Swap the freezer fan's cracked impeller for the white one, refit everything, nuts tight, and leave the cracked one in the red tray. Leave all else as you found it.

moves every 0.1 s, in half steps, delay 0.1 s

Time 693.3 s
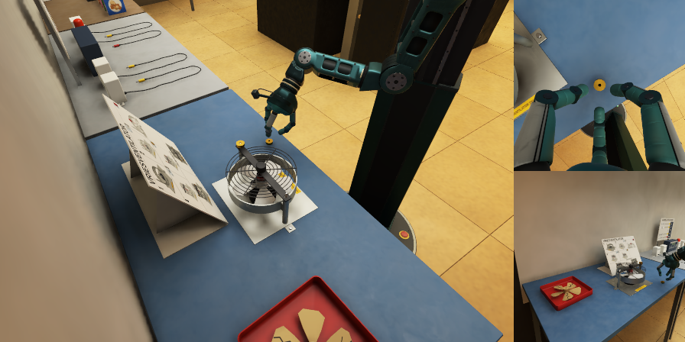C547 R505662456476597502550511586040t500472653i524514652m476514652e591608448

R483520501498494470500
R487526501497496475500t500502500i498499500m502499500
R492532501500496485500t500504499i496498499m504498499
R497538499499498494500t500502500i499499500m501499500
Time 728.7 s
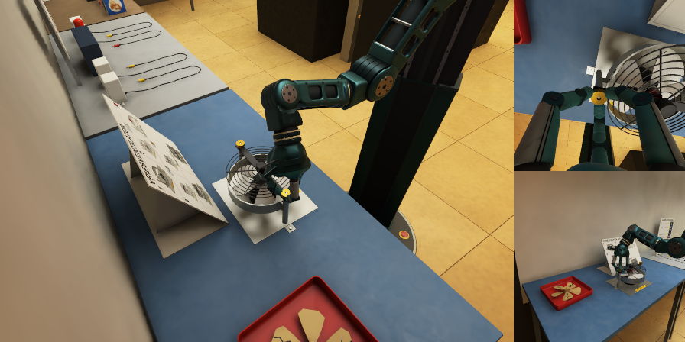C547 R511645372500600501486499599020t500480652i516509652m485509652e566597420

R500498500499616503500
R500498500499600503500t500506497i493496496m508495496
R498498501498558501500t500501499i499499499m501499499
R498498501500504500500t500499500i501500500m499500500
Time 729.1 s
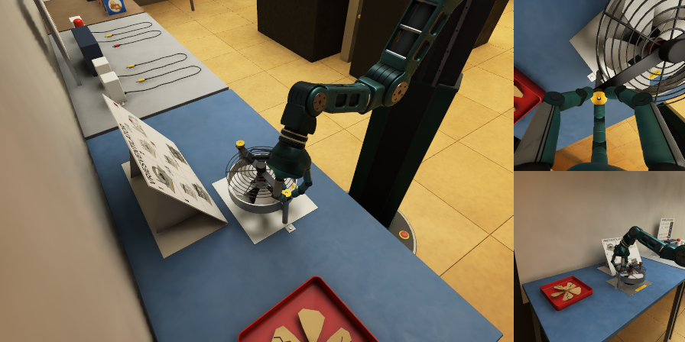C547 R512645372500600500561500580020t500481652i516509652m485509652e575601422

R498500501502444499500t500498500i501501500m499501500
R498500501502402499500t500498500i501501500m499501500
R500500500500384500500t500497500i502501500m498501500
R500500500498382501500t500496500i504502500m495503500
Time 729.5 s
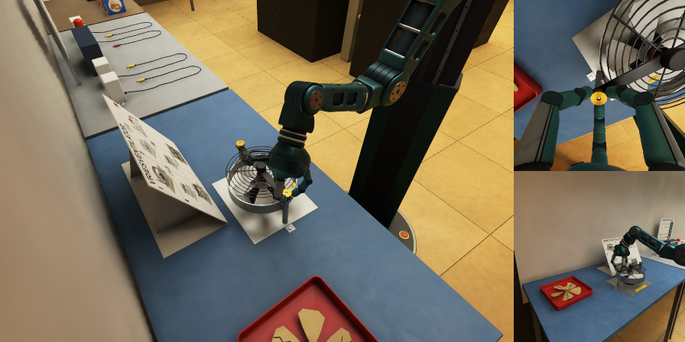C547 R511645372500600501537499593024t500478652i517510652m483510653e573600422

R500500500499382498500
R502500499499382498500t500505500i496498500m505497499
R499500498499382498500t500505500i496498500m505497500
R502500499499398498500t500505500
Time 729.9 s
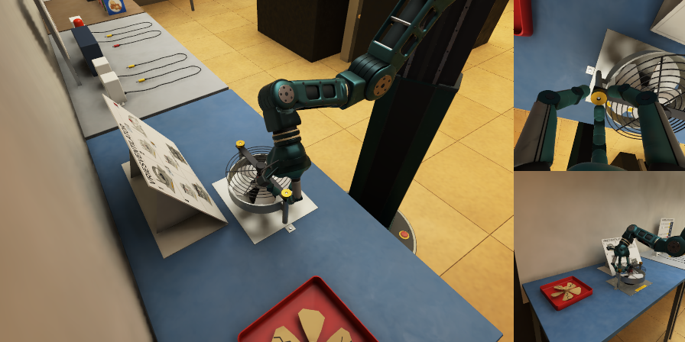C547 R511645372499600500456499590030t500476652i520512652m480512653e562593419

R502498499499440498500t500501500i496498500m504497500
Rt500501500i499499500m502499499
R500500500502498499500t500505498i494496497m507496496
Rt500508496i489494494m511493493
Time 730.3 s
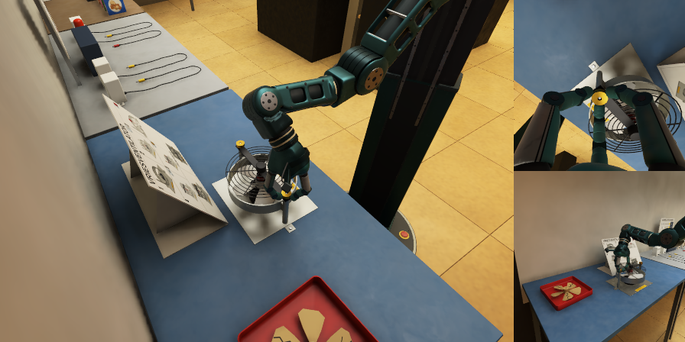C547 R511645372500600499420500560023t500480653i517510653m484509653e555587415

Rt500507497i491495495m510494495
Ri490494495
R499498498500518500500
R499498498500560500500
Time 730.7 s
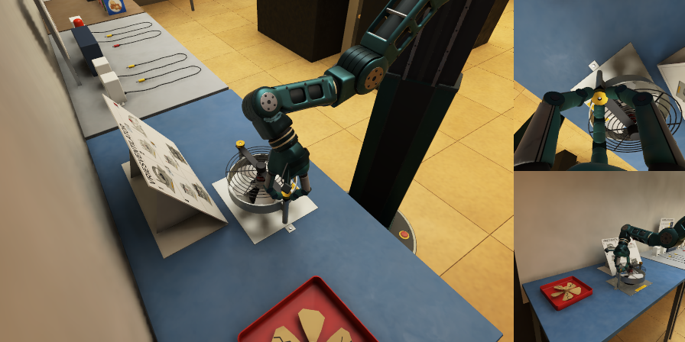C547 R511645372500600500420500560020t500482652i517510652m485509652e555587414

R500498500501598502500i491495496m510494495
R500498500499614503500
R500498500498616501500t500508497i489494495m512493494
R500498500498618501500t500509496i488493494m513492493
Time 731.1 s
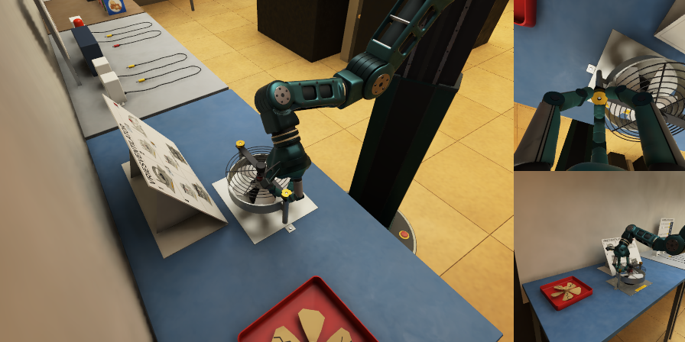C547 R511645372500600501466499594020t500481652i516509652m485509652e563594419

R500500500500618500500t500510495i487493493m514492492
R500500500501616502500
R498498501499600503500t500506498i492496497m508495496
R498498501499558503500t500501500i499499500m501499500
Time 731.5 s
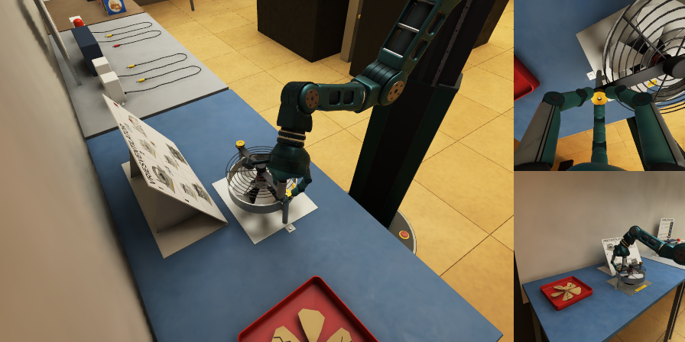C547 R512645372501600501546499589019t500482652i516509652m485509652e574601422

R499498503500504500500t500499500i501500500m499500500
R499500503502444499500t500498500i501501500m499501500
R499500503502402499500t500498499i502501499m499501499
R500500500500384500500t500498500m498501500
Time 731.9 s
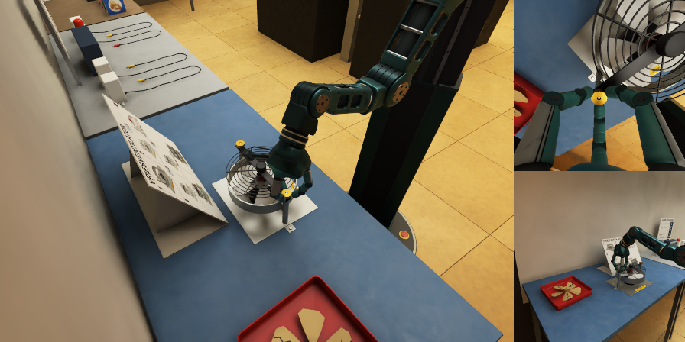C547 R511645372500600501554500584023t500479652i517510653m483510653e575601422

R500500500499382498500t500495500i504502500m495503500
R500500500499382498500t500495500
R501500497499382498500t500504500i497498500m505497499
R499500498499384498500t500504500i496498500m505497500
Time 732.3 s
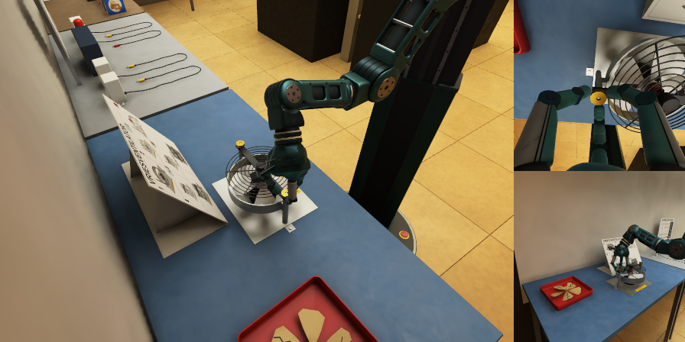C547 R511645372499600501475499597032t500475652i520512652m480512653e565596420

R500498500499400498500
R500498500499440498500t500505500i496498500m504498500
R502500499500496500500i498499500m500500499
R502500499500556500500t500505500i500500499m500500499
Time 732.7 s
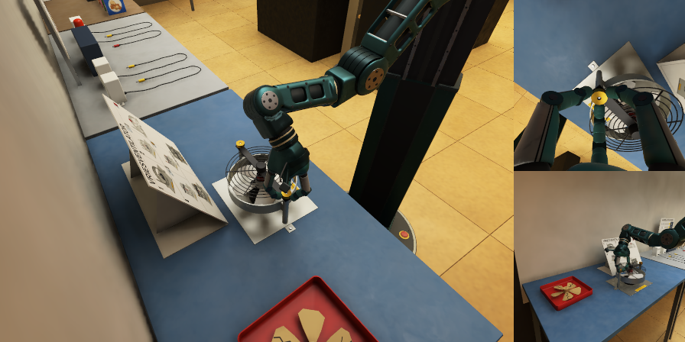C547 R511645372500600500421500561023t500479652i517510653m483510653e555587415

R500500500500598500500t500502499i495497498m507496497
R500500500500616500500t500506496i489494494m513493494
R500500500500618500500t500510494i484491492m516491492
R500500500500616500500
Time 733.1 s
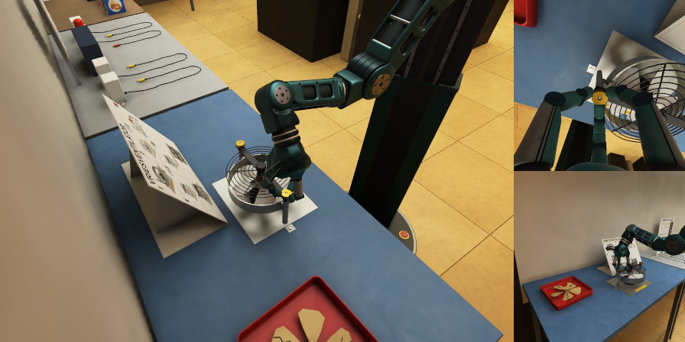C547 R511645372500600501466499594021t500481653i517510652m485509652e563594419

R498500501498618501500i486492493m514492493
R501498502499618503500t500509496
R501498502499600503500t500506498i491495496m509495496
R498498501500558500500t500501499i498499499m501499499
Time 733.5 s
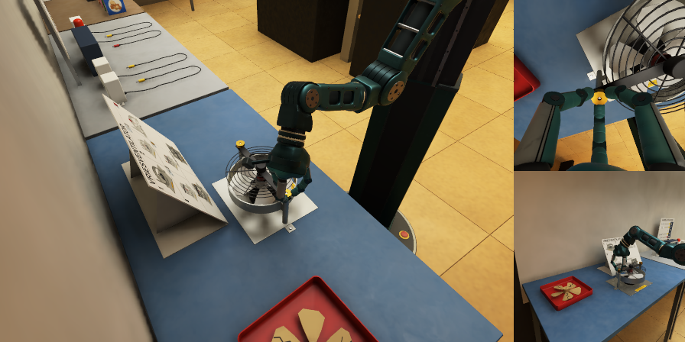C547 R512645372500600500547500588019t500481652i516509652m485508652e574601422

R499498503500504500500t500499500i501500500m499500500
R499500503502444499500t500499500i501501500m499501500
R501500502500402500500t500498500i502501500m499501500
R500500500500384500500t500498500i503501500m498501500
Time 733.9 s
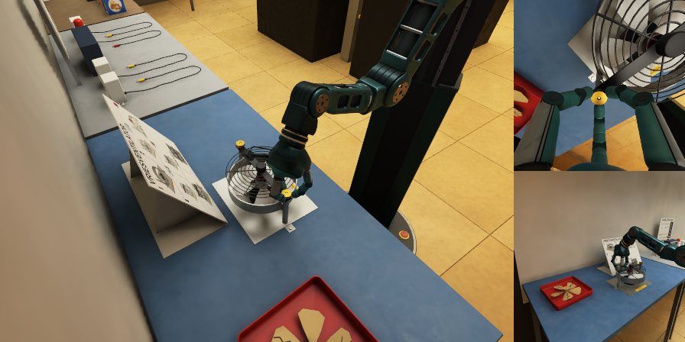C547 R511645372500600500555500584023t500480652i517510652m483510653e575601422

R500500500500380500500t500495500i504502500m495503500
R500500500499380498500t500495500
R499500498499382498500t500504500i496498500m505497500
R499500498499384498500t500505500i496498500m505497500
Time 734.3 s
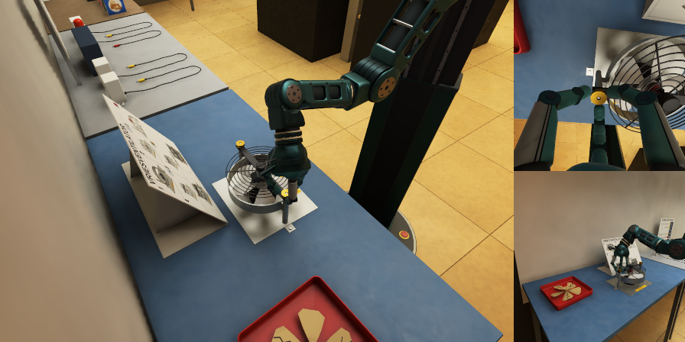C547 R511645372499600501475499597031t500475652i520512652m480512653e565596420

R501498497499400498500
R502498499499440498500t500501500i495497500m506497499
Ri499500500m502499499
Rt500504498i494497497m507496496
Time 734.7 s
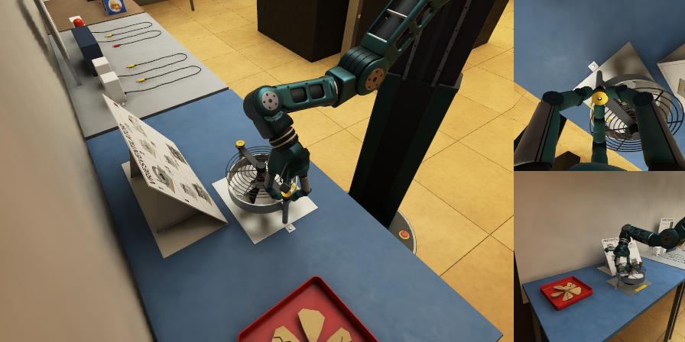C547 R511645372500600500421500561023t500480652i517510653m483510653e555587415

Rt500508497i489494494m512493494
Rt500511496i485491492m515491492
Rt500509496
R499498498
R499498498500502500500
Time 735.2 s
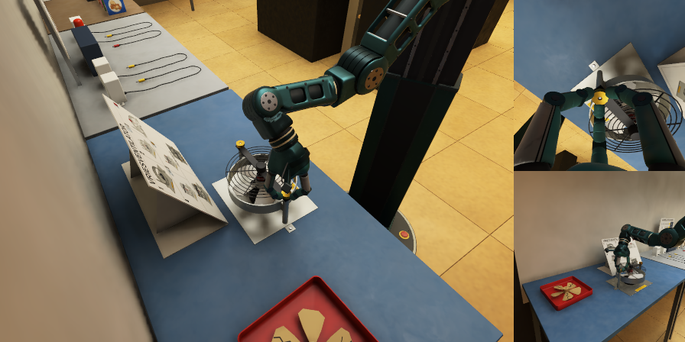C547 R511645372500600500420500560019t500482652i517510652m485509653e555587414

R499498498500536500500
R499498498501582502500
R500498500501610502500t500507497i488493494m513493493
R500498500498616501500i487493493m514492492
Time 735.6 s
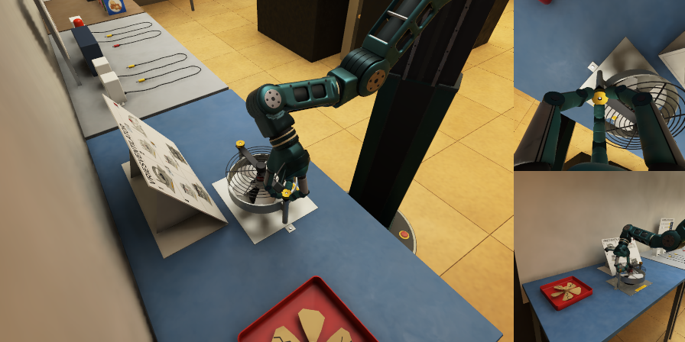C547 R511645372500600501439500579019t500482651i516509652m485509653e559591417

R498500501498618501500t500508496i486493493
R498500501500616500500
R498498501500618500500
R498498501499614503500t500508497i488494494m512493493
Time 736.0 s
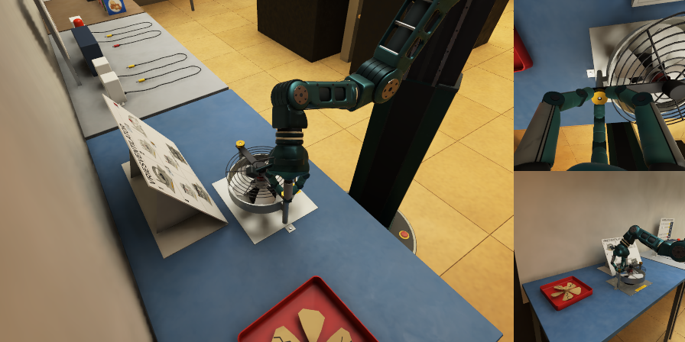C547 R512645372501600501517499599019t500482651i516509652m485509653e570599422

R498498501499580503500t500503499i495497498m505497498
R499498503t500499500i501500500m499500500
R499498503500472500500
R501500502502420499500t500498500i501501500m499501500
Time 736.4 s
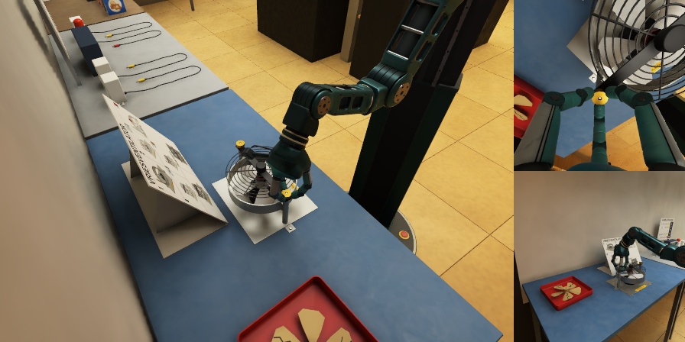C547 R511645372500600500567500574021t500481652i517510653m484509653e576602422

R499500503502390499500t500498500i502501500m499501500
R500502500500380500500t500495500i504502500m496502499
R502502499499382498500t500494500i504502500m495503499
R502500499499382498500t500495500
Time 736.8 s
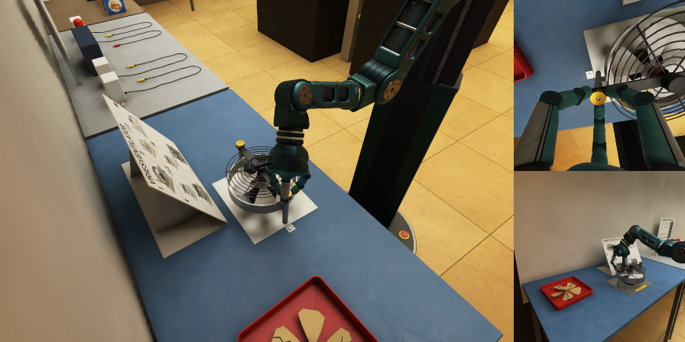C547 R511645372499600501506499600027t500477652i519511653m482510653e569598421

R500498500499382498500t500499500
R499498498499386498500
R499498498499420498500
R501498497499462498500
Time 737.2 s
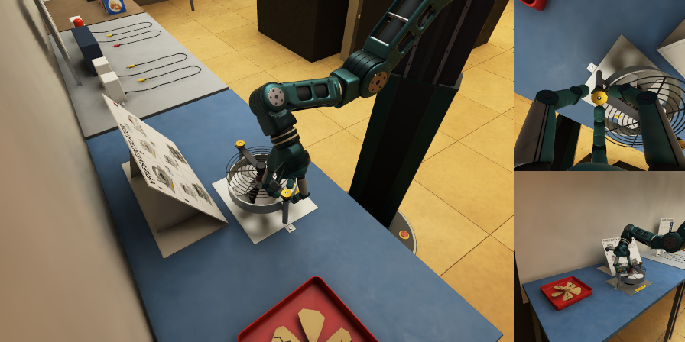C547 R511645372499600500431500572034t500474652i522513653m478513652e557589416

R503500501
hold
hold
hold
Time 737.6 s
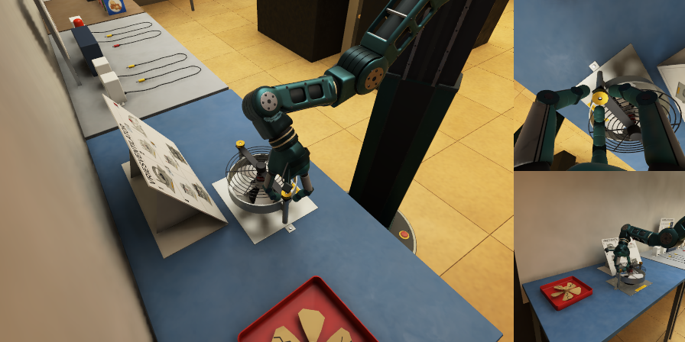C547 R512644372500600500419500559034t500474652i522513653m478513652e555587414

R497500499501502502500i498499499m501499500
R497500499501504502500t500504500i495497499m504498500
R500500500500504500500i495497500
Rm504498500
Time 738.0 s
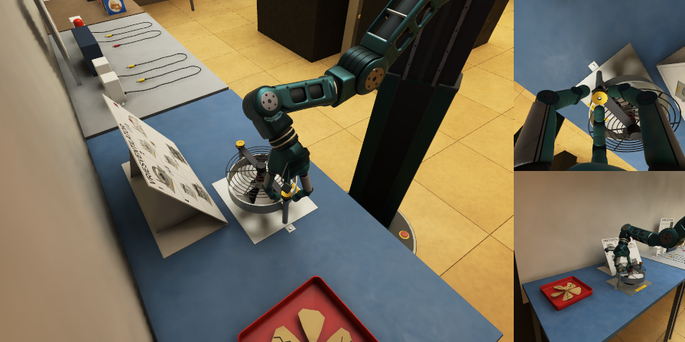C547 R511645372500600500420500560032t500475652i520512652m479512652e555587414

R500500500500504500500t500504500i496498500m504498500
R500500500500506500500i498499500m504498500
R502500499500522500500t500504500i500500499m504498500
R502500499500540500500t500499500i498499499m501499499
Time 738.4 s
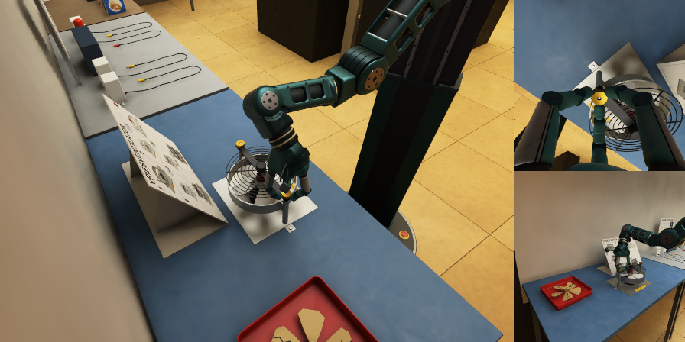C547 R511644372500600500422500563023t500480652i517510653m483510653e555587415

R500500500500550500500t500513494i481489489m518490489
R500500500500552500500t500523487i468482478m530483478
R500500500500550500500t500528483i465480472m533481473
R500500500500550500500i465480471m533481473
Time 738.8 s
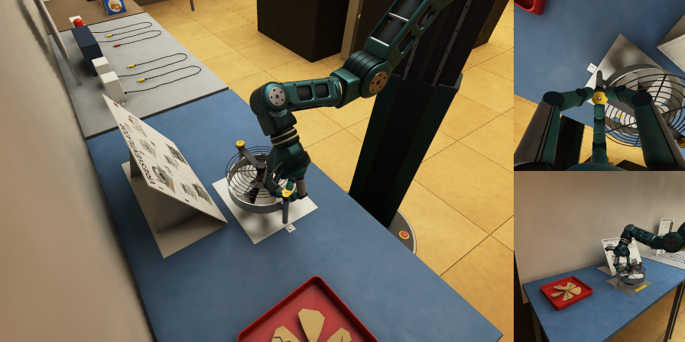C547 R511645372500600500446500584019t500482651i516509652m485509651e560592418

R500498500498550501500t500527483i464479470m533481473
R498498501498552501500
R498498501500550500500t500526484
R498498501500550500500
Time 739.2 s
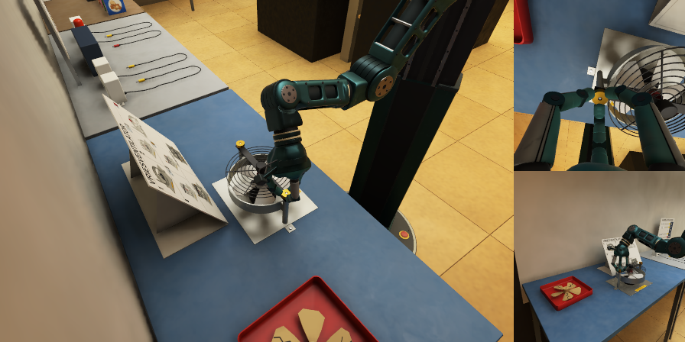C547 R511645372500600500479500598018t500483651i516509652m486508651e565596420

R499498503501550502500t500530480i461477465m536480468
R499498503501552502500m536480468
R499498503500552500500t500531479i459476462m538479466
R499498503500550500500t500534475i456475456m541477460
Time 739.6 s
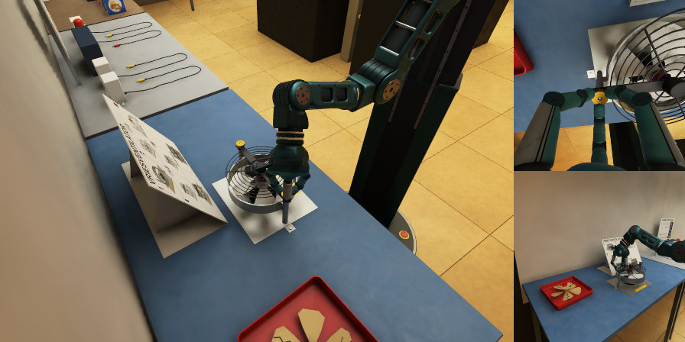C547 R511645372500600500515500599017t500483651i516509652m486508651e570599422

R499498503500550500500
R499498503500552500500m541477460
R499498503500552500500m541477460
R500498504501548502500
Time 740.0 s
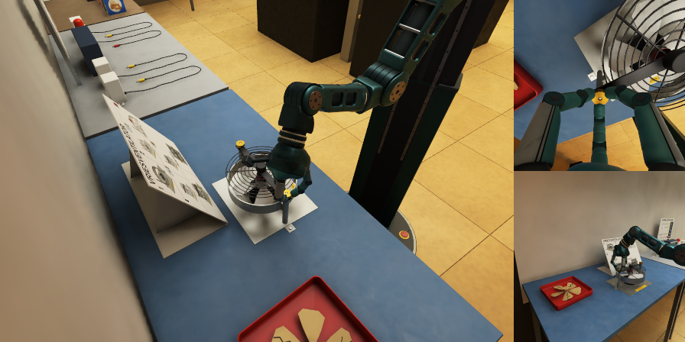C547 R511645371500600500549500587017t500483650i516509652m486508651e574601422

R500498504501532502500
hold
Ri456474455m541478460
Rm541478460
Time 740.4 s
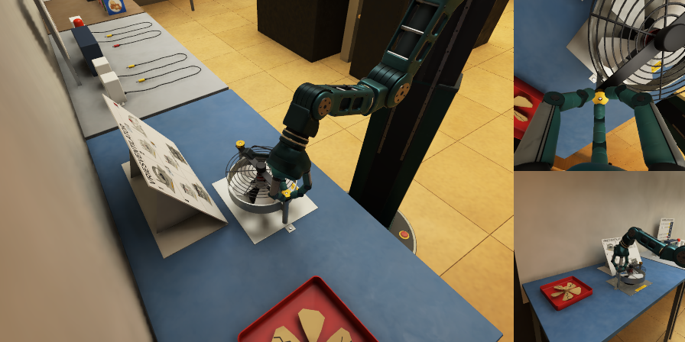C547 R511645371500600500567500574017t500483650i516509652m486508651e576602422

R501500502500500500500m541478460
Rm541478460
Ri456474456m541478460
Rm541478461
R500500500500500500500m541478461
Rm541478461
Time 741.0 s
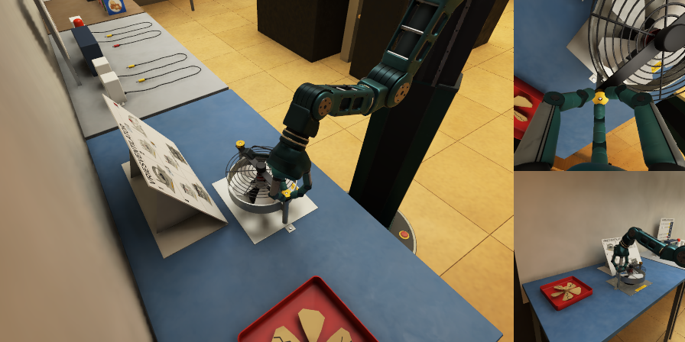C547 R511645371500600500567500574017t500484650i516509652m486508651e576602421

Rt501533476i456474456m541479460
Rt501533476i456474456m541479461
Rt501532477i457475458m540479463
Rt500517491i476486485m522489486
Rt500499500i499500500m501500500
Ri501500500m499500500
Rt500499500m499500500
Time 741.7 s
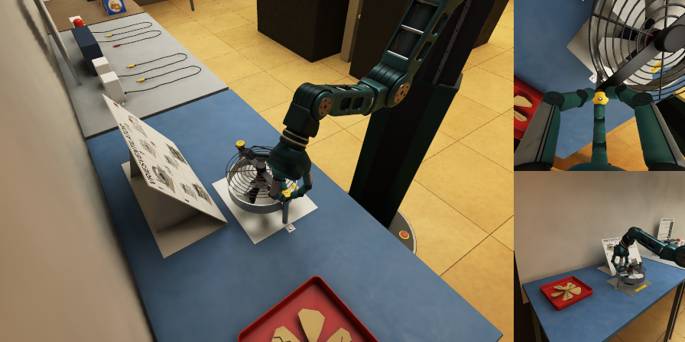C547 R511645371499600500567500575019t500483651i517510652m486508651e576602421

Rt500499499i501501499m499500499
Rt500498499i502501499m498501499
Rt500497500i502501500
Rt500498500i502501500m498501500
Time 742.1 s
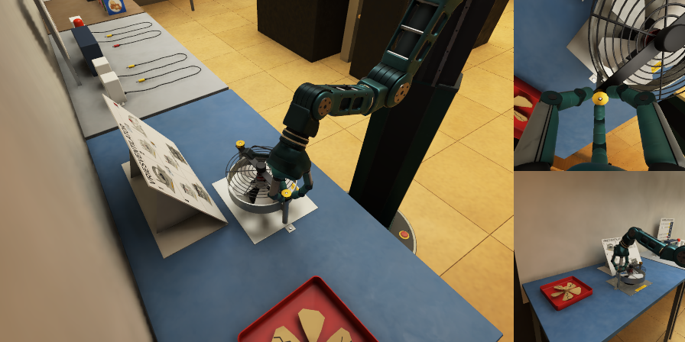C547 R511645371500600500567500574024t500480650i519511652m483510651e576602421

R501498502500472500500t500499501i502501501m497502501
R500498504501428497500t500498501m497502501
R498498505500396500500t500498501i502501500m497502501
R498498501500386500500t500497501i501501500
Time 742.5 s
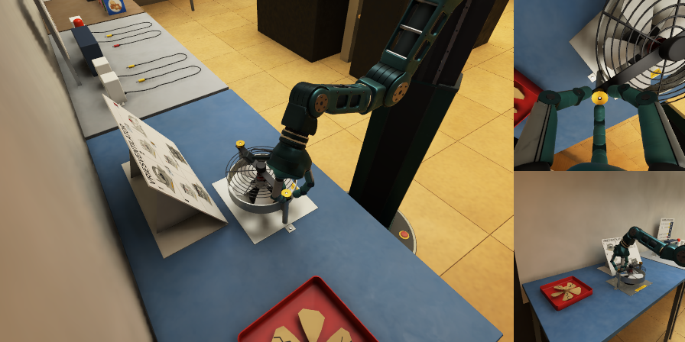C547 R512645372500600501549499587029t500478651i521512652m481511651e574601422

R497498499500382500500m498501501
R497498499499382498500
R499500498499382498500
R500500500499384498500
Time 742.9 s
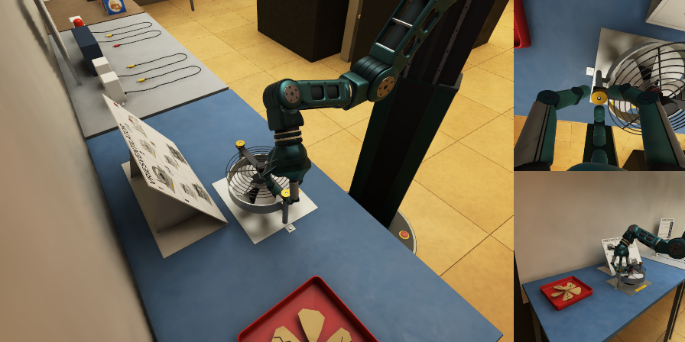C547 R511645372499600501469499595033t500475652i522512652m478512652e564595420

R500498500499412498500
R500498500500456500500
R500500500500486500500
R500500500
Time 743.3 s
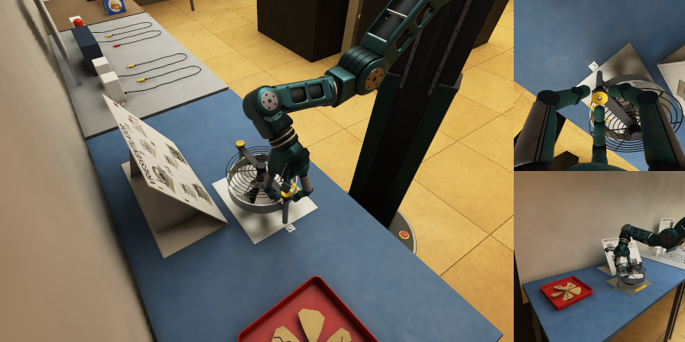C547 R511645372500600500420500560033t500475652i522512652m478513652e555587415

hold
hold
Rm501500500
R500500500500502500500t500504500i496498500m504498500
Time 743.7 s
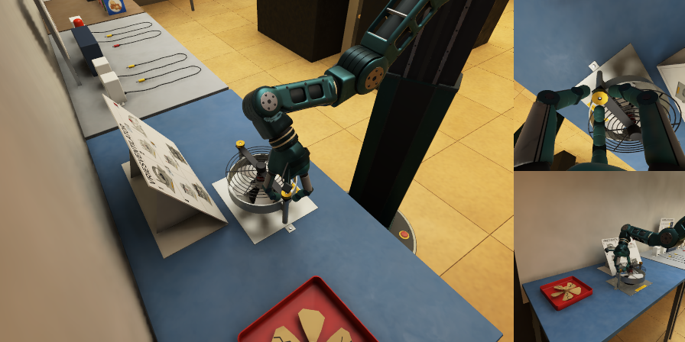C547 R511645372500600500419500559033t500475652i522512652m478513652e555587414

R500500500500504500500
R500500500500504500500m504497500
R500498500500504500500t500504500i496498500m505497500
Rt500504500i496498500
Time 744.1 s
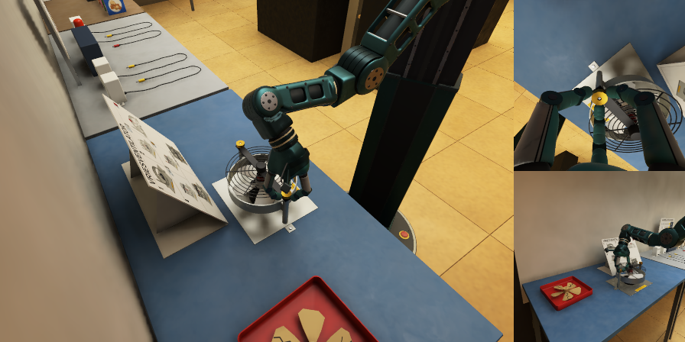C547 R511645372500600500421500561025t500479652i518511652m482510653e555587414

R500500500500504500500i496498500m505497500
R500500500500512500500t500506497i491495495m510494495
R500500500500520500500t500521488i473484481m528484480
R500502500500526500500t500534477i460477463m541477461
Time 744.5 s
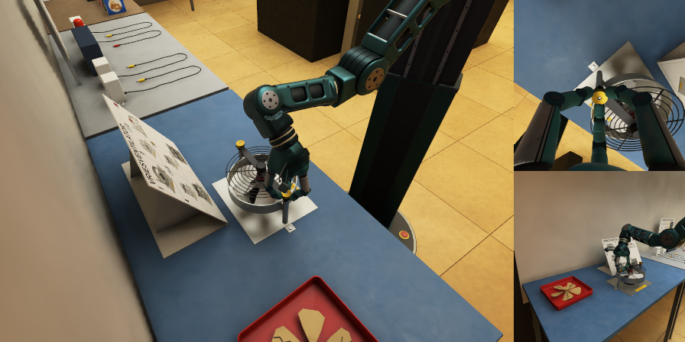C547 R511644372500600500425500566020t500481652i516509652m485509653e556588415

R500500500500528500500t500536473i457475456m543475455
R500498500500530500500t500535474i458475457m542476456
R501498502500528500500i458476458
R501498502500518500500t500534476i459476459
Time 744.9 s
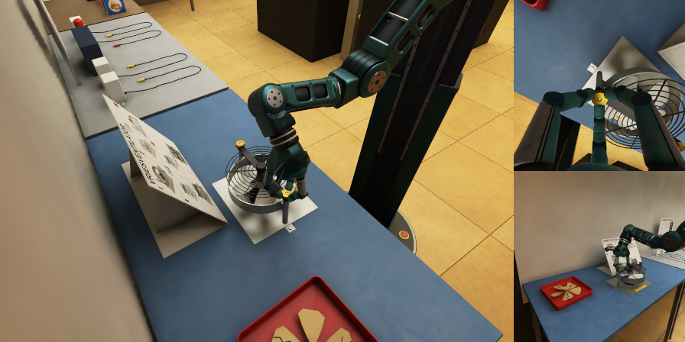C547 R511645372500600500439500579017t500484650i515508651m485509652e558590417

hold
hold
R503498503500512500500
R502498504500522500500
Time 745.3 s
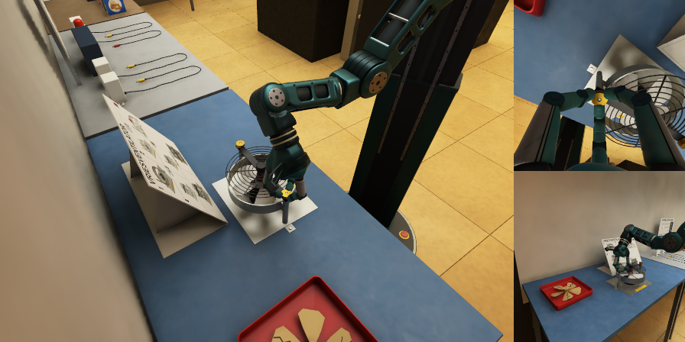C547 R511645371500600500443500582017t500484650i514508651m485509652e559591417

R502498504500528500500
R503498503500532500500
R503498503498536501500
R503498503498536501500
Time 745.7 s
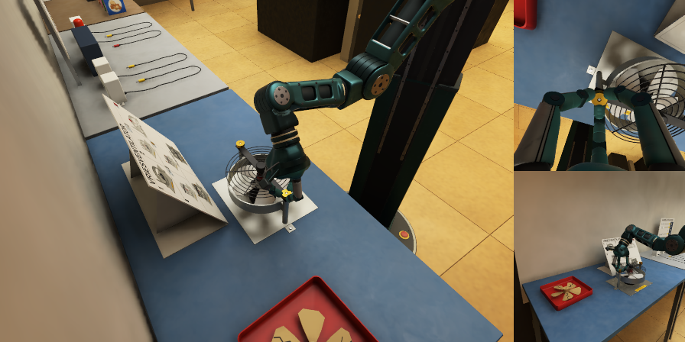C547 R511645372500600500460500592017t500484650i514508651m485509652e561593419

R503498503500526500500
hold
hold
R503498501500500500500t500533477i459478460m544475455
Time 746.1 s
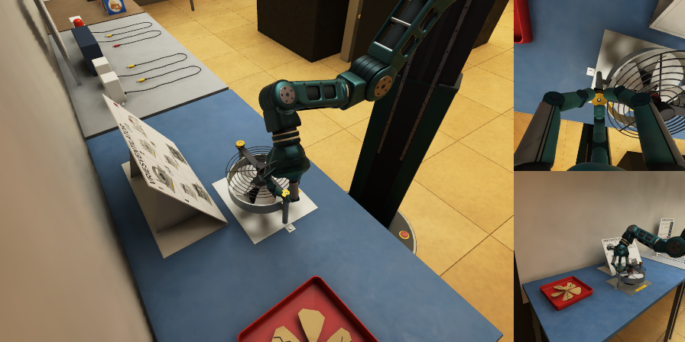C547 R511645372500600500472500596017t500484650i514508651m484509652e564595420

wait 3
Rt500529481i463480468m540477464
Rt500513494i482491490m520489489
Rt500499500i500500501m501500500
Rt500499500i501500500m499500500
